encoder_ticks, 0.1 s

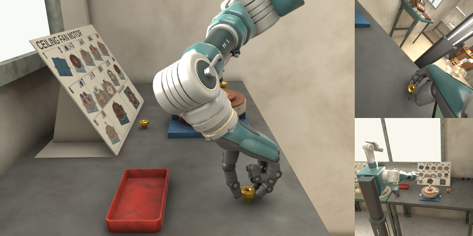R joints 60 20 -91 85 -89 99 53, 374 -25 25, 0 0 -100, -97 -26 0, 20, tips 15 29 125, 24 63 126, 6 64 126, -10 40 66, -21 40 59. Torso joints 768. Base. Camera 457 462 332, 6 -94 -34, -100 -5 -4
2726,2278,1011,3019,1039,3179,2648,20,15,29,125,24,63,126,6,64,126,-10,40,66,-21,40,59,768,0,0,2048

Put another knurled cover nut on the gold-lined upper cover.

2726,2279,1011,3020,1039,3179,2648,5,15,38,122,23,58,125,6,61,124,-10,41,65,-21,40,58,768,0,0,2048
